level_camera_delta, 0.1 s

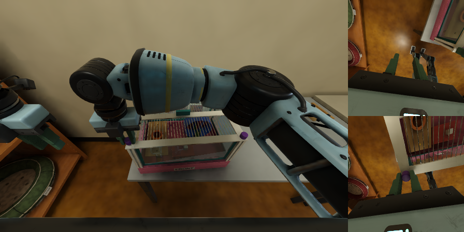R -150 323 211, 0 100 -1, 100 0 8, 21. L -332 273 165, 0 100 0, 100 0 0, 38. Base. Head 0 45. Camera 1356, 0 71 71, 100 0 0

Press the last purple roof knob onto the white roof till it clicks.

R500505500500500500479 L500500500500500500500 B500500500 E499500
